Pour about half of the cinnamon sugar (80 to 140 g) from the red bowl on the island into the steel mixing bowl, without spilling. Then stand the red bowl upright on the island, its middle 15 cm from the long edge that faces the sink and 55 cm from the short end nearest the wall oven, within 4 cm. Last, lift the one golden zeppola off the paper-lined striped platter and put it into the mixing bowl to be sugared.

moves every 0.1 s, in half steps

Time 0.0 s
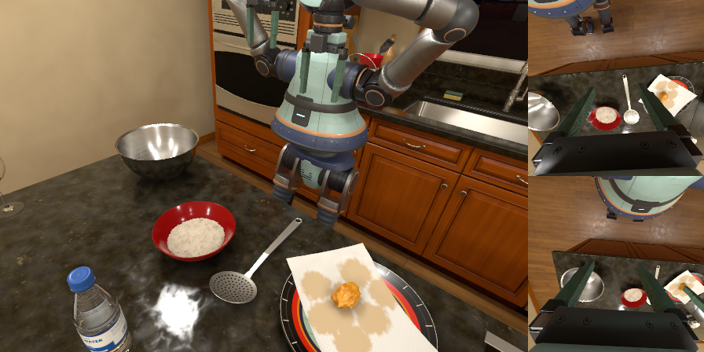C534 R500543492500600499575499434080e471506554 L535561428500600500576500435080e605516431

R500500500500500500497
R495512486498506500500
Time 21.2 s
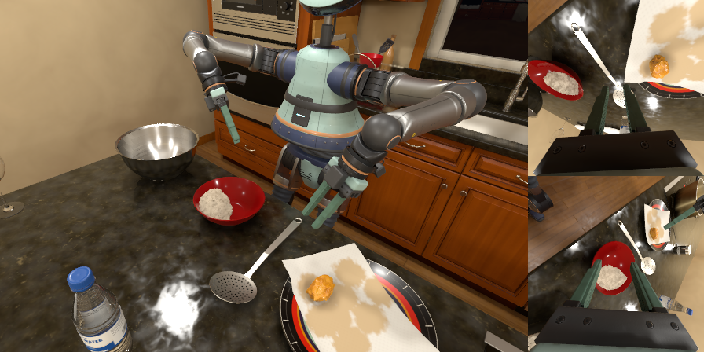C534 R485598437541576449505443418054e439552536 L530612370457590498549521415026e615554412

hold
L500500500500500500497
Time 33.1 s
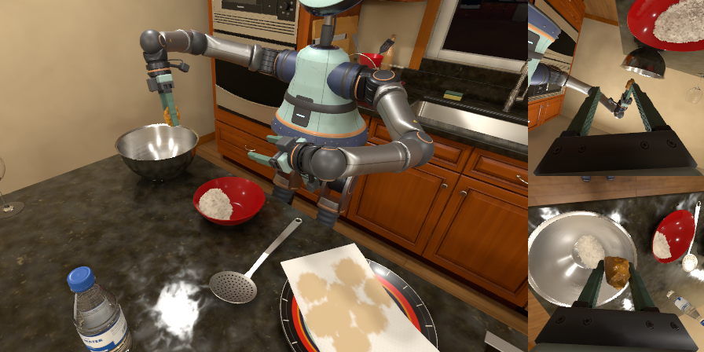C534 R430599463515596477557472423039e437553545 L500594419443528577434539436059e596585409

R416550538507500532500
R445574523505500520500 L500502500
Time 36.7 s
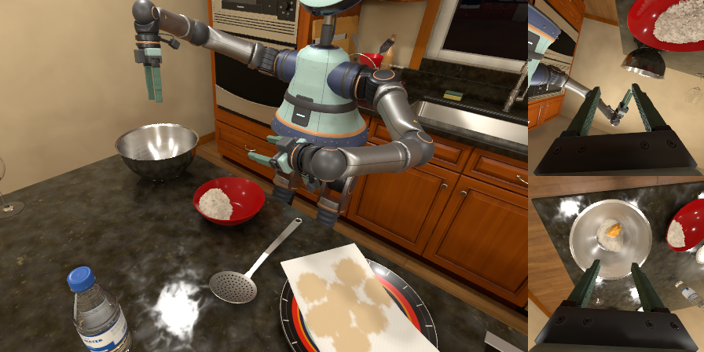C534 R419582470502598480560482422057e439545547 L500594419443528577434539436059e596585409

hold
hold
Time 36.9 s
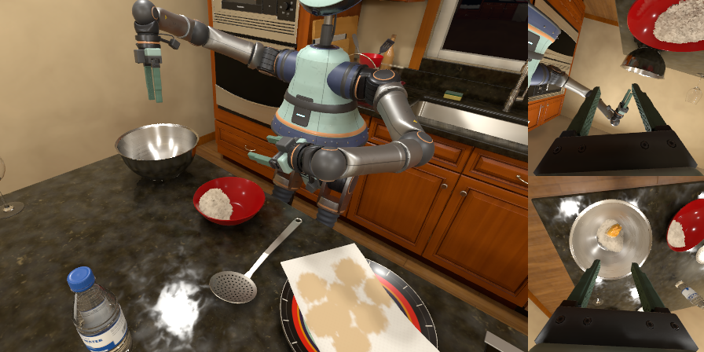C534 R419582470502598480560482422057e439545547 L500594419443528577434539436059e596585409

hold
hold
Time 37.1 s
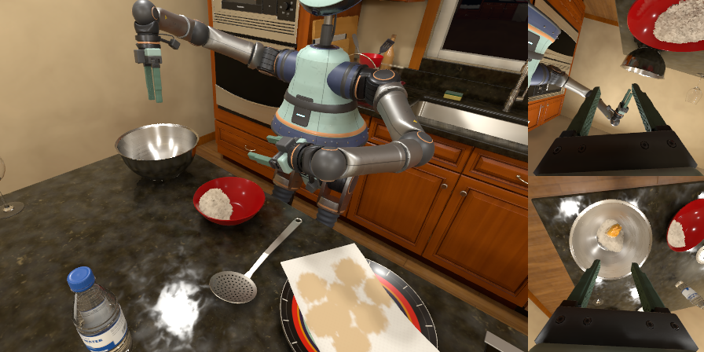C534 R419582470502598480560482422057e439545547 L500594419443528577434539436059e596585409

hold
hold
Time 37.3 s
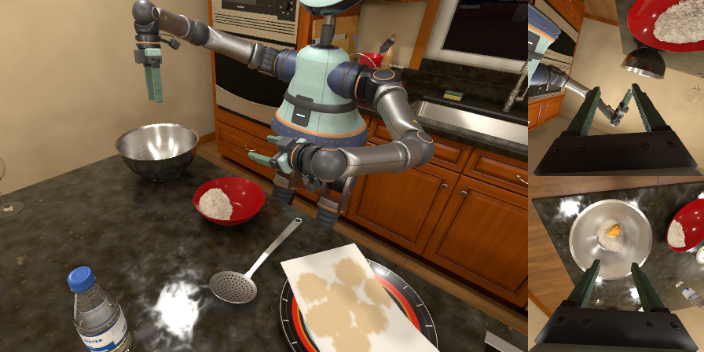C534 R419582470502598480560482422057e439545547 L500594419443528577434539436059e596585409

hold
hold
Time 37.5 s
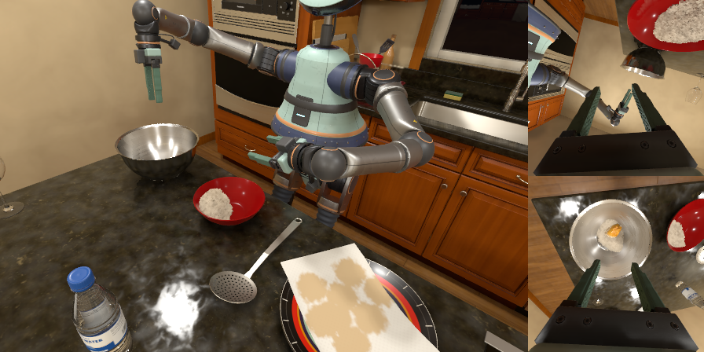C534 R419582470502598480560482422057e439545547 L500594419443528577434539436059e596585409

done
